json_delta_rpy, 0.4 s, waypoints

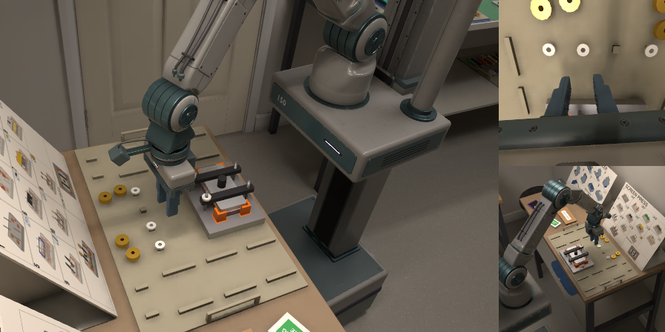R 581 125 71, 0 0 -100, -1 -100 0, 28. Base. Camera 878 689 746, -49 -57 -66, -83 54 14

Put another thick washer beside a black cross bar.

{"arm": {"position": {"x": 29.9, "y": -5.3, "z": -16.6}, "rotation": {"roll": 0.0, "pitch": -0.3, "yaw": 0.0}}, "base": {"forward": -0.1, "left": 0.0, "turn_left": 0.0}}
